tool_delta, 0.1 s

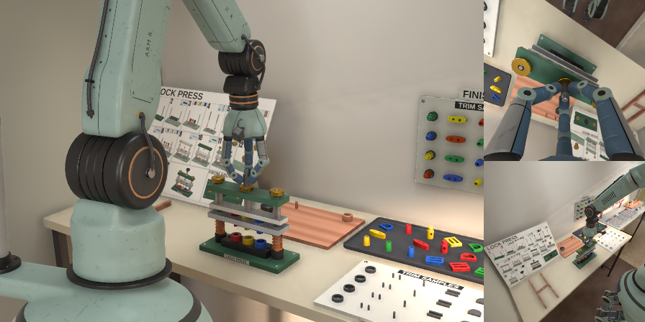R -3 427 1257, 1 100 0, -78 1 62, 12, tips 0 -13 146, 13 8 146, -13 7 146. Base. Camera 610, -1 30 95, 100 3 0

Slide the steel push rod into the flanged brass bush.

R499501484500500500525t500482500i515508500m485509500
